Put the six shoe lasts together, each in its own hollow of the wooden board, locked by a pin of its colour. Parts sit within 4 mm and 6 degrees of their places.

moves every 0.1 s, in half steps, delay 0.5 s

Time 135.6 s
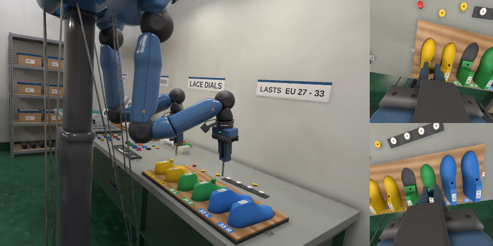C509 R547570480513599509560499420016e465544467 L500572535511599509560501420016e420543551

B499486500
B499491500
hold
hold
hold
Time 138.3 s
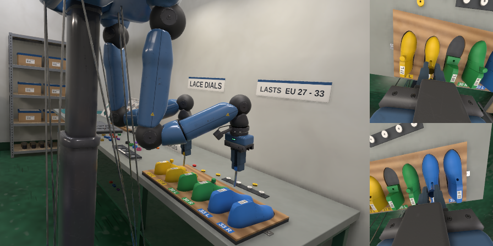C509 R555572464511599508559500420016e475544449 L508578519511599509559500419016e428544534

R497508497500502500500 L498510496498502499500
R494518495502502501500 L495518493498502496500
R494518498 L495518496
R498514499 L497514500
R500512500 L500512500
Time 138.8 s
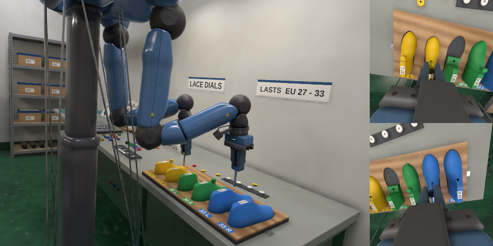C509 R555572464511599508559500420016e475544449 L508578520511599509559500419016e428544534

R500512500 L500512500
R500512500 L500512500
R500510500 L500510500
hold
hold
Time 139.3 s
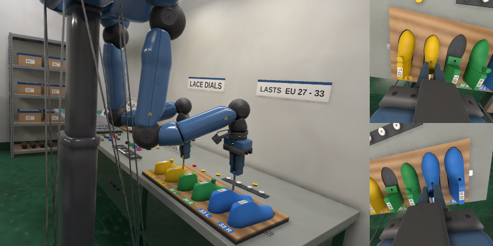C509 R554576464510599509559501419016e473544449 L508582519513599508558499419016e426544535

R500500500
hold
R500502500 L500502500
R500518500 L500512500
R500534500 L502524501
R498534499 L502524501
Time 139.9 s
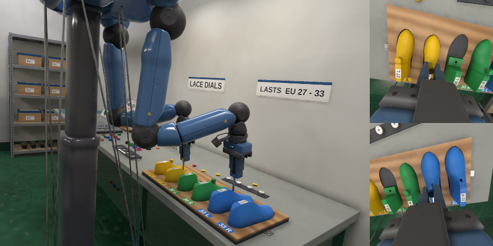C509 R554579464510599509559501419016e472544449 L508584519513599508559499419016e425544535

R500524500 L499522502
R500522500 L500520500
R500526500 L500518500
R500520500 L500514500
R500512500 L500512500
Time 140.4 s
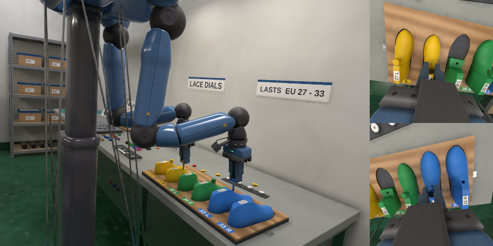C509 R554583464510599509559501419016e471544449 L508587519513599508558499419016e425544535

R500506500
hold
hold
R500500500500500500512 L500500500500500500512
hold
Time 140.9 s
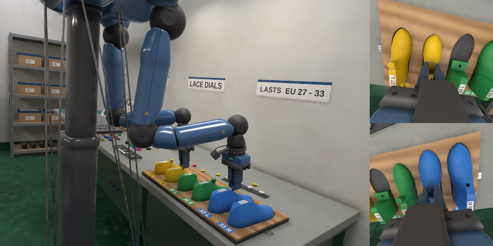C509 R554590464510599509559501419016e469543449 L508593519513599508559499419016e424544535

hold
hold
hold
hold
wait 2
R500496500500500500540 L498496499
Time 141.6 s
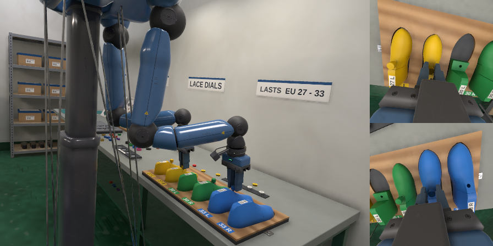C509 R554590464510599509559501419028e469543449 L508593519513599508559499419016e424544535

R500480500500500500540 L498482499
R500464506500500500540 L502466504
R511456533498496499540 L513450524
R525456563497492500535 L526442546
R533464584497490503500 L538452567
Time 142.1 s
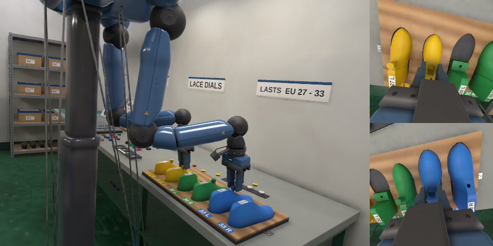C509 R554590464510599509559501419028e469543449 L508593519513599508559499419028e424544535

R537472595497488503500 L547466580
R537474598497488503500 L551474585
R537470598497488503500 L548474586
R536466596497486500500 L546472584500498500500
R536464594498488499500 L545468583
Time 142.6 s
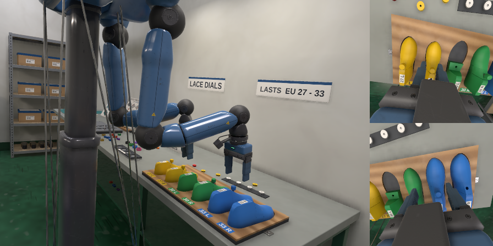C509 R556581471511599508561500421072e475544449 L510583524513599508558499419028e427544535

R536464594501488498500 L545466583502500501500
R537462595503488497500 L546466582
R537462595503488497500 L548464583
R536464594500488500500 L548464583
R536466594497488503500 L546464582
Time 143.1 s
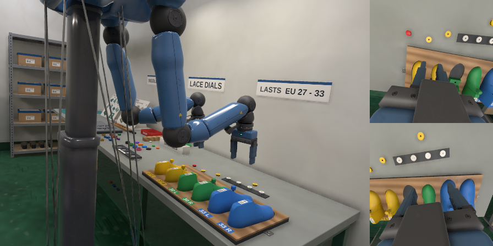C509 R567573497508600506570499428079e496543458 L524575547512599507559498419028e441541538

R536468594496488505500 L546466582
R534470595493488508500 L546468584500498500500
R533474594492488509500 L546470584
R532482585495488506500 L548474583
R528490574497490503500 L548480583
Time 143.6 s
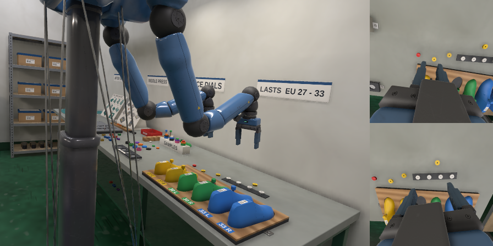C509 R578562526508600506578498438079e513535474 L538565572512599507559499419028e457535547

R520494554499492502500 L543484576
R511498530 L536488565
R505500512 L525494545503500500500
L515496526
L507498511
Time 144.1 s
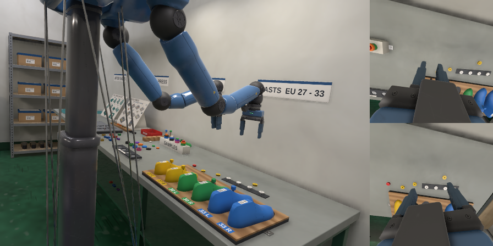C509 R587556551501600500585500447079e529517495 L551557595511599507560499420028e473523559

hold
hold
hold
B500502500
B501506500
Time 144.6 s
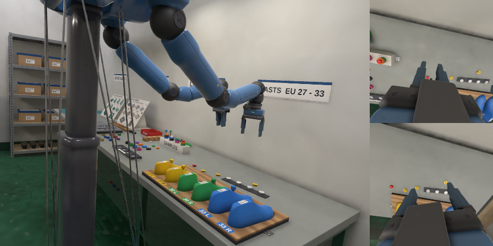C509 R589556557500600500586500449079e533509501 L559555609511599508560500420028e482510569

B501513500
B502520500
B502527500
L495500506 B503533500
B503539499
B503544499
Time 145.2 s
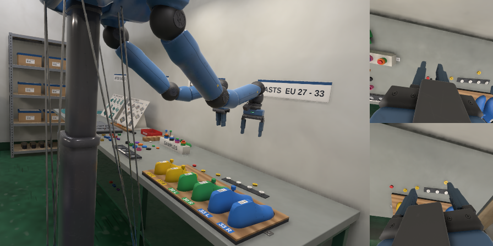C509 R589556558500600500586500449079e533509502 L558555609511599508560500420028e481510570

B504548499
B504552499
B505557499
B505561500
B505564500
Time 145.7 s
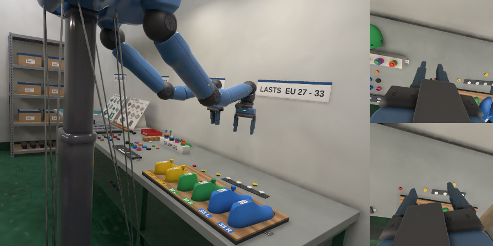C509 R581556571500600500586500449079e525509515 L550555623511599508559500420028e473510583

B505566499
B506567499
R498498499 B506568499
B506569499
B505569499
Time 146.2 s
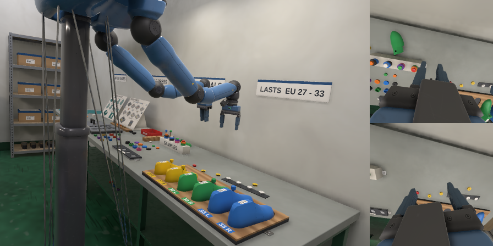C509 R565556596500600500586500449079e509509540 L535555648511599508559500419028e457510608

B505568500
B505566500
B506563499
B505561499
B505558499
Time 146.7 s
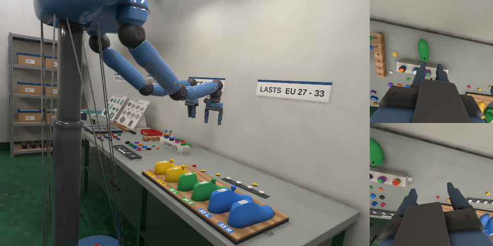C509 R546556628500600500586500449079e489509572 L515555679511599508559500419028e438510640

B504553499
B504548499
B503543500
B503538500
B503533500
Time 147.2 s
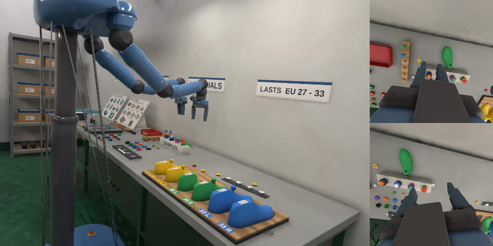C509 R527556658501600500586500448079e470509603 L496555710511599508559500419028e419510671

B502527500
B502520500
B501513500
B501506500
hold
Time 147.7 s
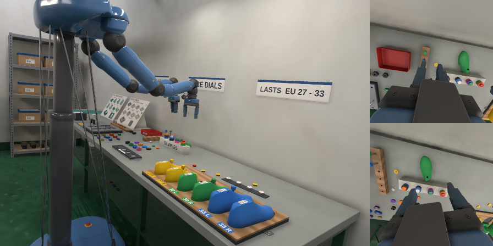C509 R513556680501600500586499448079e457509625 L483555732511599508559500419028e406510693

hold
hold
hold
hold
hold
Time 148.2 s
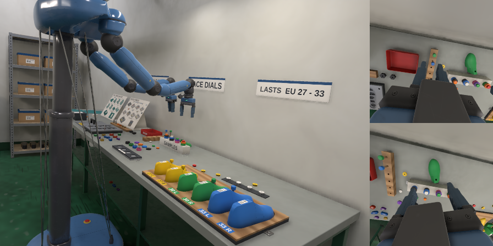C509 R508556689501600500586499448079e452509633 L478555741511599508559499419028e401510701

R499504502 L499504502
R501514498e500516500 L500514497e500516500
R500528497e500532500 L500528497e500532500
R500542497e500542500 L501542498e500540500
R500550500e498542499 L502550501e500542500
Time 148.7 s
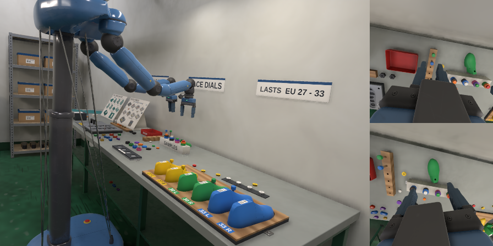C509 R509556688500600500585500448079e452509633 L479555740511599508559500419028e401510701

R502550501e500542500 L500550500e498542499
R499542502e500540500 L499542502e500542500
R498536499e500540500 L498536499e500540500
R498536499e500540500 L498534499e500540500
R500538500e500540500 L498538499e500540500
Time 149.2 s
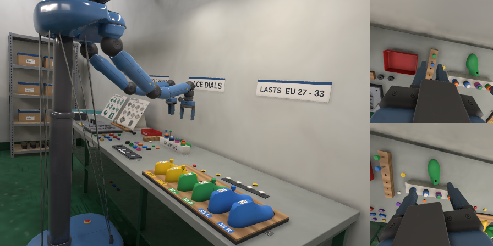C509 R508562688500600500585500448079e452515633 L478561740511599508559500419028e401516701

R500540500e500540500 L500540500e500540500
R500538500e500540500 L500540500e500540500
R500538500e500540500 L500538500e500540500
R500532500e502540501 L500532500e502540501
R500518500e502532501 L500518500e502532501
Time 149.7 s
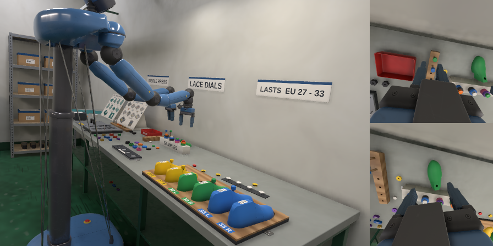C509 R508574688500600500586500448079e452526633 L478573740511599508559500419028e401527701

hold
R498500499
L498500499
hold
hold
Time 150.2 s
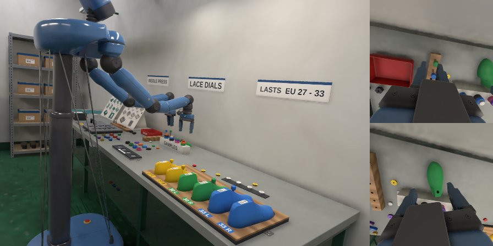C509 R509585688500600500586500448079e452537633 L479584740511599508559500419028e401538701

hold
R500500500
hold
hold
hold
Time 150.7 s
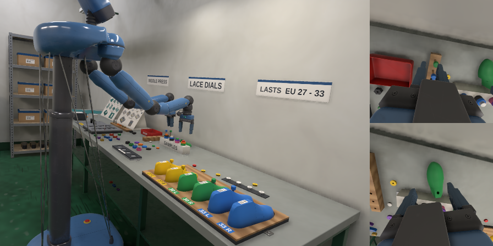C509 R508585688500600500586500448079e452539633 L478585740511599508559500419028e401540701

hold
L500500497
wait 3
R506520492
R513542485
R513558485
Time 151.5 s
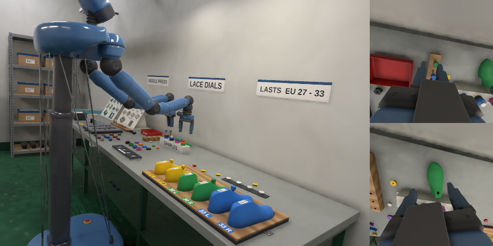C509 R509586688500600500586500448079e452539633 L478585740511599508559500419028e401540701

R511564491500498500500 L503504497
R505570494 L512524486
R501566498 L518544479500498500500
R500546500 L514542483
R500526500 L505526494
R500514500 L500514500
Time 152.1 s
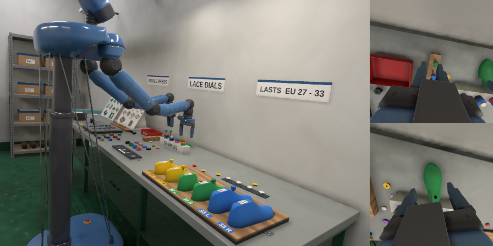C509 R511593686500600500585500448079e452540631 L478585740511599508559500419028e401540701

R500506500 L497508500
R500502500
L500500500
hold
hold
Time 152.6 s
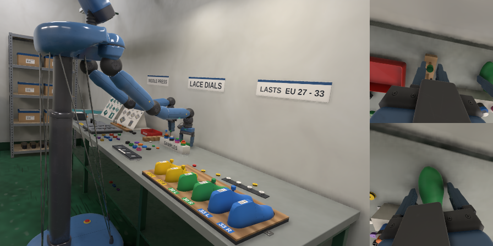C509 R512608685500600500586500449079e453539631 L482593737511599508559500419028e402540699

hold
hold
R498498499
hold
R500500497
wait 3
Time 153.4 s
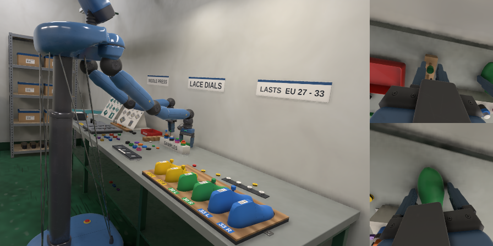C509 R512609685500600500586500449079e453539632 L481595737511599508559500419028e402540699

R500498500500500500460 L500498500500500500472
R500498500500500500460
R500498500500500500460
hold
R498500499500500500460
R498500499500500500490
R498490499500500500490 L498496499
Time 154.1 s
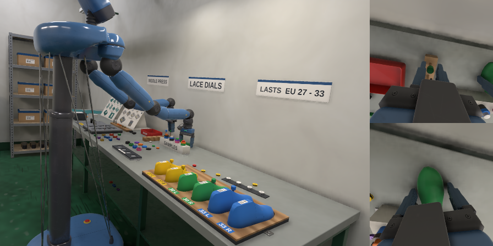C509 R512609685500600500586500449079e453539631 L481595737511599508559500419028e402540699

R500472500500500500490 L498490499
R500444500 L500480500
R500414500 L500470500
R499400492 L498454499
R501400474500502500500 L498438499
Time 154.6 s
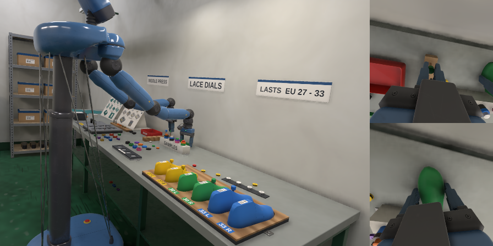C509 R512609685500600500586500449066e453540631 L481595737511599508559500419016e402540699

R505418450501504498500 L497426495
R510446425505506494500 L493418486501500498500
R513472407510506488500 L485432464501502496500
R515488395511506483500 L473460439499502492500
R516496393508508484500 L468484426498500490500
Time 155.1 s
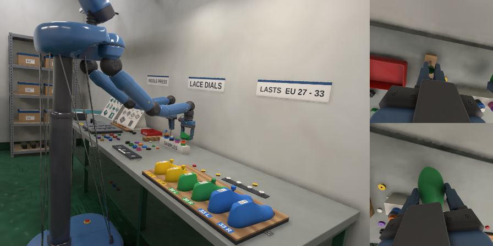C509 R512592684501600500586500449065e453541630 L481588737511599508559500419016e402540700

R516498393507508485500 L468498429499500492500
R515498395503506487500 L474504444499502494500
R515500395502508488500 L483506465498502496500
R516500393499508492500 L491502482
R514500392498508493500
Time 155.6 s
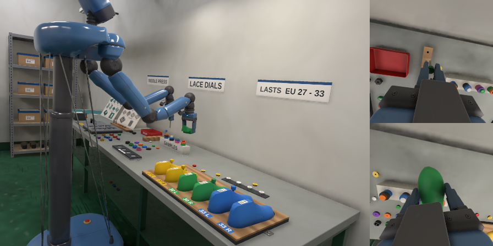C509 R515579664509599507583496445065e449552617 L478570729515598508559498419016e401543696

R514500392498508493500 L500500497
R513498394497508495500
R512498392495508496500
R510498391495508496500 L499498502
R512500392494508498500
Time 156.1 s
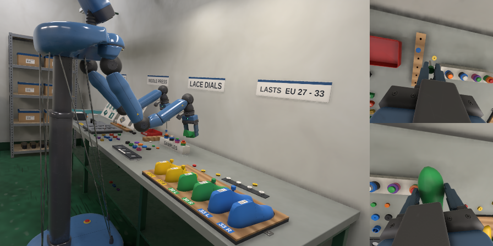C509 R519579634522597510578489439065e443562601 L472570717521598507558494419016e394552690

R513498394493508499500
R512498392494508501500
R510498391494508501500
R510498391495508503500
R512498392495508506500
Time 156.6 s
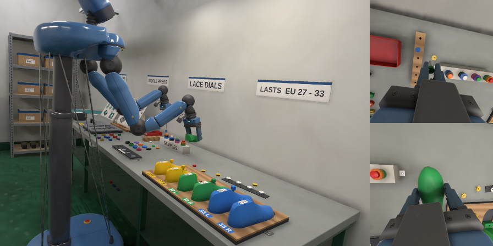C509 R523579605527596506573484433065e440565590 L472570716521598507558494419016e394552690

R510498391495508506500
R509498393495506506500
R509500393498506509500
R509500396499508510500
R508498394501508511500
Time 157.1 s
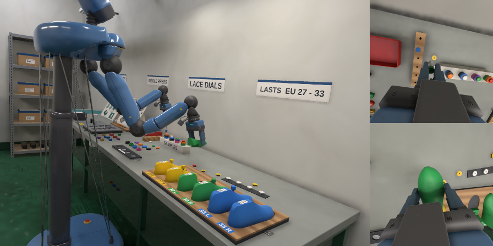C509 R526579575526597499568481429065e443564580 L472570716521598507558494419016e394552690

R508498394501508514500
R506498396505508519500
R505502397508506522500
R507514401507506516500
R509532408504506508500
